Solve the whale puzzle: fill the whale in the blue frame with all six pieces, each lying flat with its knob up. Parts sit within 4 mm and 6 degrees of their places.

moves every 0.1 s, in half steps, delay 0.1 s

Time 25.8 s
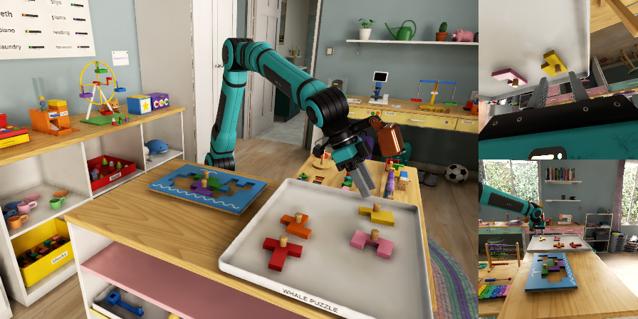C521 R585586412547582467557500582040

R527542484
R529548482
R527542484
R519534488
R512522493
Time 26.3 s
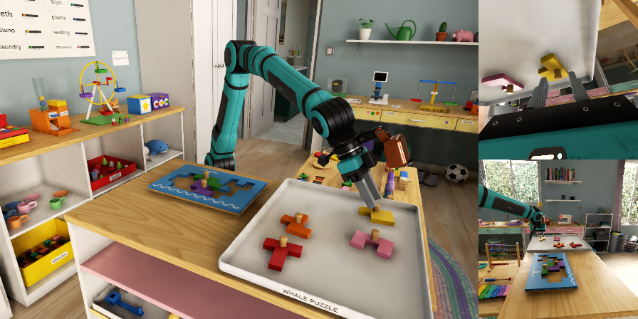C521 R589593409547582467557500582040

hold
hold
R504502501
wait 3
R502502500500500500460
hold
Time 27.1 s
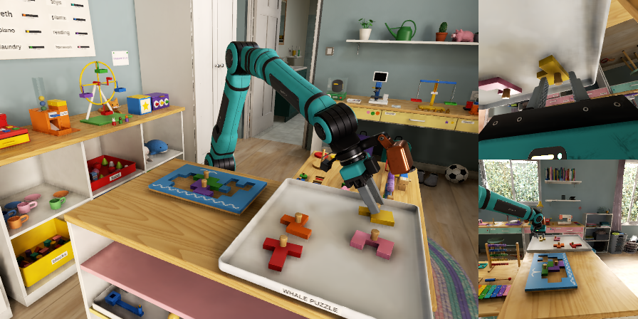C521 R590596408547582467557500582040

hold
hold
R502498500
R502482500
R502460500
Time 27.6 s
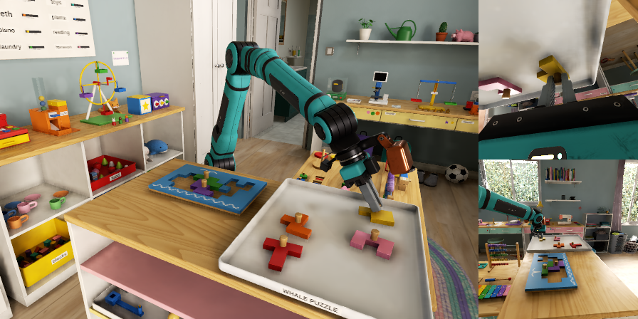C521 R590596408547582467557500582014

R493426504500502500500
R475404510500506500500
R433404523500522500500
R388426537500538500500
R353454547500556500500
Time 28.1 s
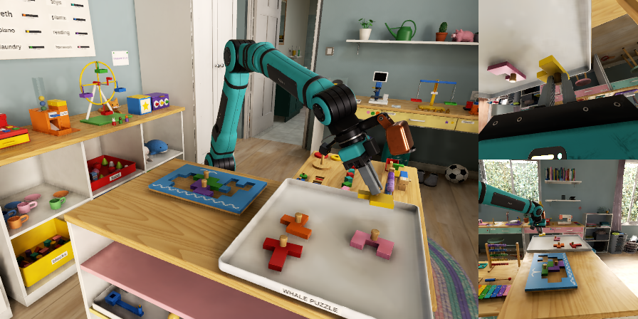C521 R587582409546582466560500580014

R335478553500566500500
R328494555500574502500
R324500556500576502500
R323502560500578502500
R321502560500578502500
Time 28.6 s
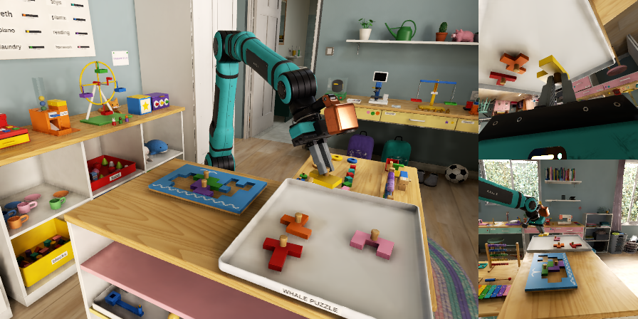C521 R555576419529581450588499548014

R322504562500578502500
R321504562501578502500
R321504562501580502500
R320502563501580502500
R320504563501580502500
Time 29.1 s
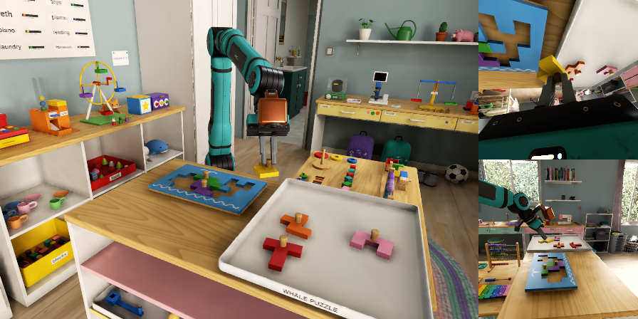C521 R520576430500582442600499498014

R322504566501578502500
R322506566501576504500
R325512567501572504500
R339526562501558504500
R362542553501544502500
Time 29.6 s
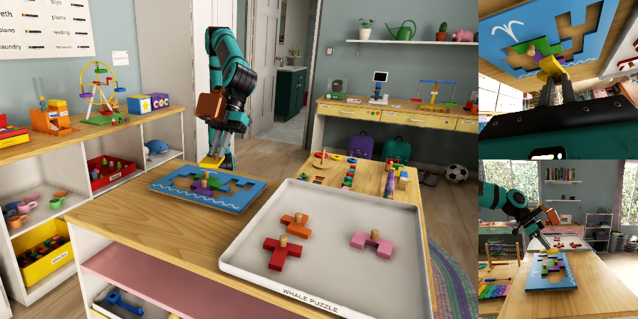C521 R485576442471582450586499449014

R402558538
R441568523
R475562510
R491546502
R500528500
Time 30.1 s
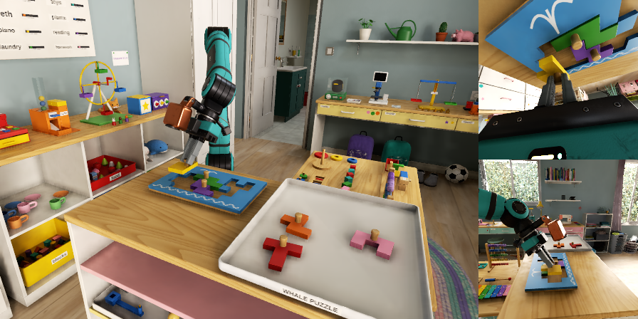C521 R465586450462582457575500434014

hold
hold
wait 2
R502504499
R502508499
R502514499
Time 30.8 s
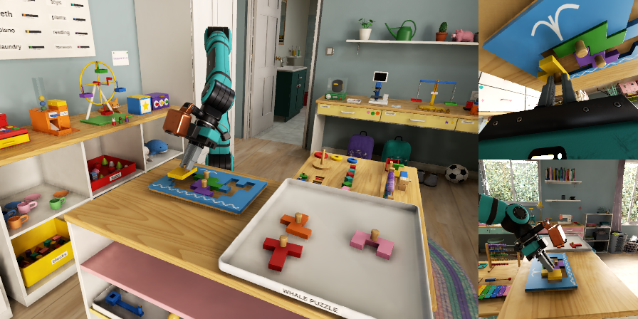C521 R465589450462582457575500434014

R502518500
R502518500
R502518500
R502518499
R502520499
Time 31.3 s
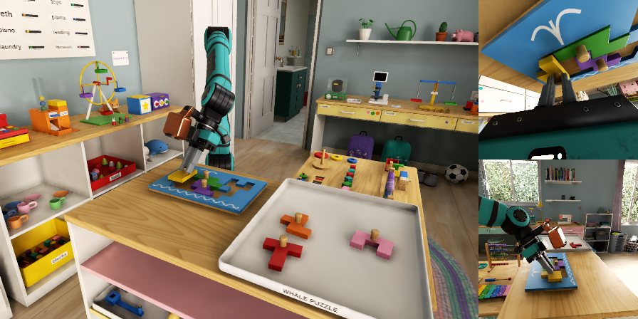C521 R465592450462582457575500434014

R502518499
R502514500
hold
hold
R502504499
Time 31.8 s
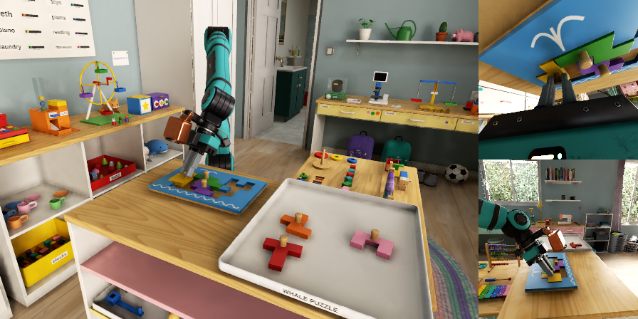C521 R465594450462582457575500434014

hold
hold
R502504499500500500526
hold
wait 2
R502496500
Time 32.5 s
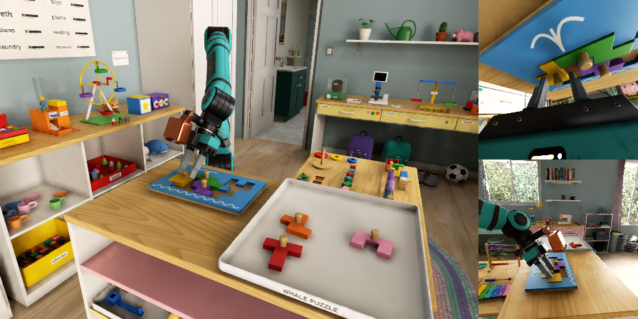C521 R465595450462582457575500434040

R505478503
R515456499500498500500
R536432486500492500500
R564424466500480500500
R595436439500458500500
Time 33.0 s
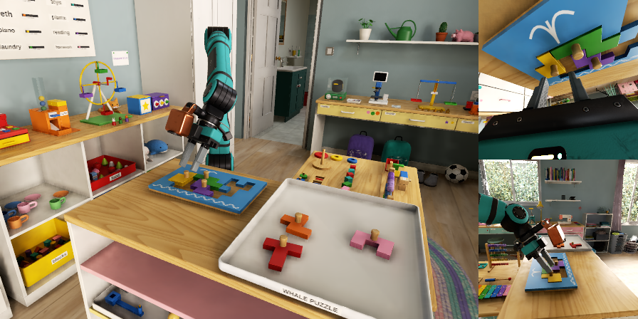C521 R468588449463582456576500435040

R614456419500438500500
R623478408500422500500
R622492406498416500500
R621498408498414500500
R621502408498412500500
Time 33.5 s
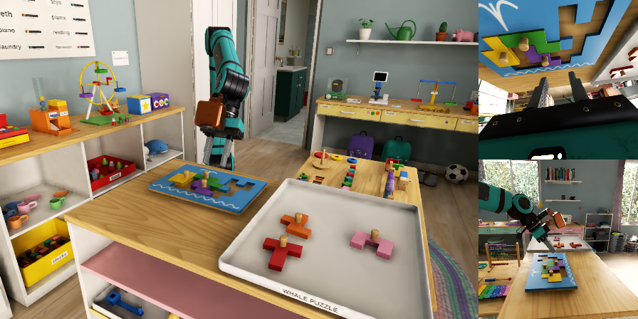C521 R489580434484582445596501473040

R621502410498412500500
R621504410499412498500
R620502412497412497500
R620502414497412497500
R621502416497412497500
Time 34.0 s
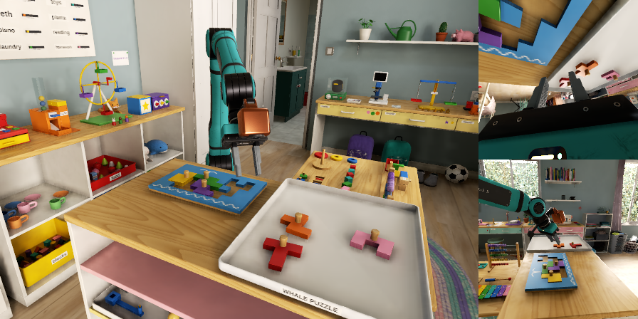C521 R513580417517582445595501531040

R621502418499412498500
R620504420499412498500
R618504420499412498500
R618504421499412496500
R615504423501412496500
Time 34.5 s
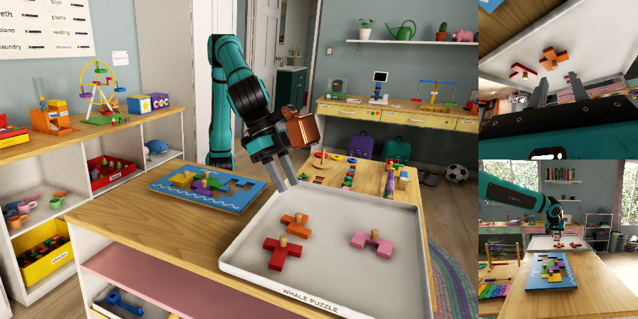C521 R536580401545582464562501579040

R615506425500412498500
R615508425500416498500
R616514427500426498500
R611522432500442498500
R598530445500462498500
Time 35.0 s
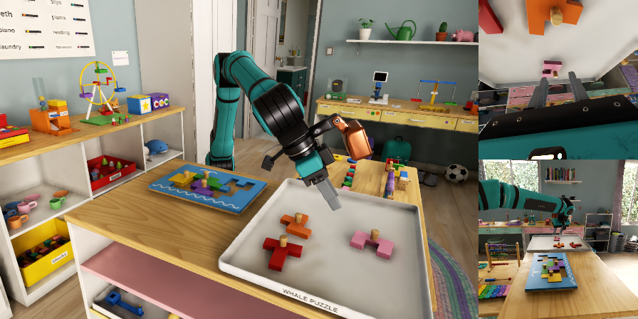C521 R558581387558581493511500599040

R575532461500478498500
R553530478
R530522487
R515514496
hold
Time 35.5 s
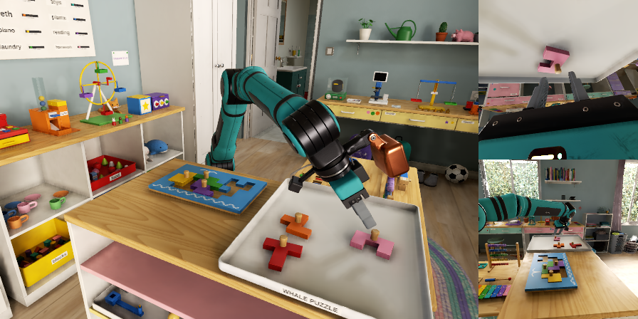C521 R570586380559581501498500600040

hold
hold
hold
R513516499
R523530499
R533544500
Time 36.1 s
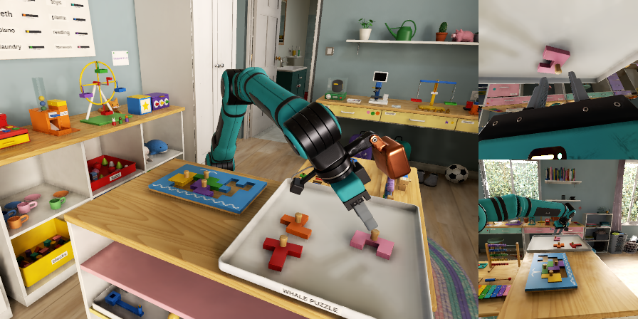C521 R571587380559581501498500600040

R537548501
R533542502
R524532502
R514520501
hold
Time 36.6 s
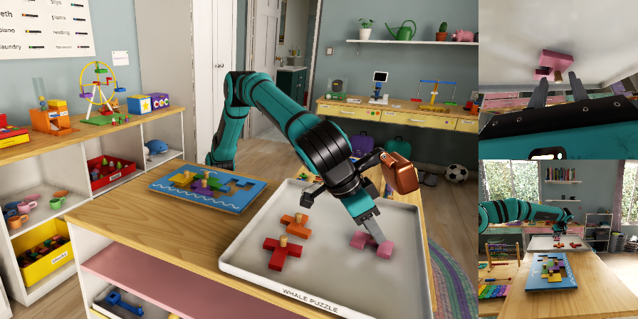C521 R577595380559581501498500600040

R504504501
hold
hold
R502502500500500500460
hold
hold
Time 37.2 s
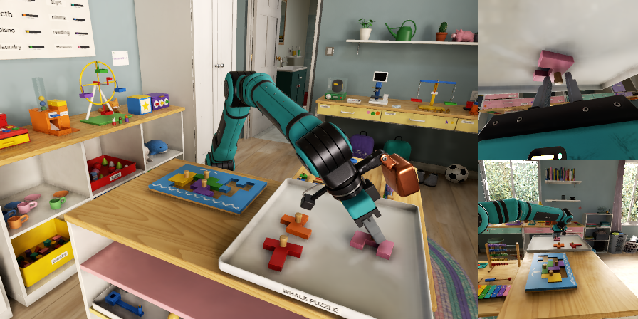C521 R577595381559581501498500600017

hold
R502492500
R504474501
R500444502500504500500
R492412508500512500500
R477404517500528500500
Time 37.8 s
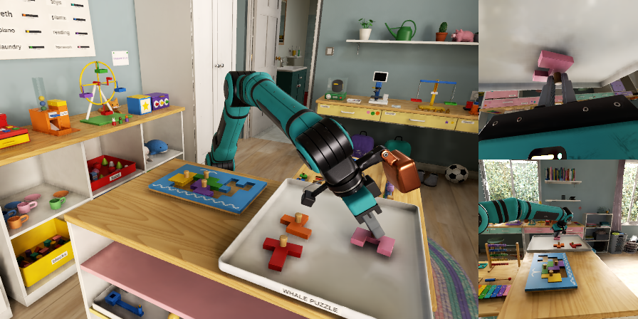C521 R577592381559581501498500600014

R459416531500550500500
R445442540500568500500
R438466545500580502500
R435482546498584501500
R436494544498584501500
